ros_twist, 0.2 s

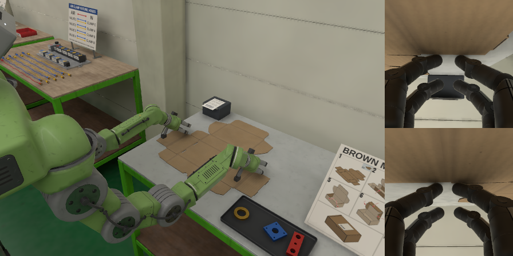R 809 -258 828, 78 -2 -62, 3 100 0, 11, tips 18 -15 147, 18 12 145, -18 14 146, -18 -14 147. L 817 176 827, 78 -1 -63, 2 100 0, 15, tips 18 15 147, 18 -16 147, -18 -14 146, -18 14 146. Base. Camera -73 -671 1614, 63 56 -54, 67 -75 0

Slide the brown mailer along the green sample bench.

right_twist: {linear: {x: -0.013, y: 0.094, z: 0.003}, angular: {x: 0.00, y: 0.00, z: 0.00}}
right_gripper: {position: 0.016}
right_thumb: {thumb_x: 0.000, thumb_y: 0.000, thumb_z: 0.000}
right_index: {index_x: 0.000, index_y: 0.004, index_z: 0.005}
right_middle: {middle_x: 0.000, middle_y: 0.000, middle_z: 0.000}
right_ring: {ring_x: 0.000, ring_y: 0.000, ring_z: 0.000}
left_twist: {linear: {x: -0.023, y: 0.090, z: -0.001}, angular: {x: 0.00, y: 0.03, z: 0.04}}
left_gripper: {position: 0.012}
left_thumb: {thumb_x: 0.000, thumb_y: 0.000, thumb_z: 0.000}
left_index: {index_x: 0.000, index_y: 0.011, index_z: 0.001}
left_middle: {middle_x: 0.000, middle_y: 0.000, middle_z: 0.000}
left_ring: {ring_x: 0.000, ring_y: 0.000, ring_z: 0.000}
cmd_vel: {linear: {x: 0.000, y: 0.000}, angular: {z: 0.00}}
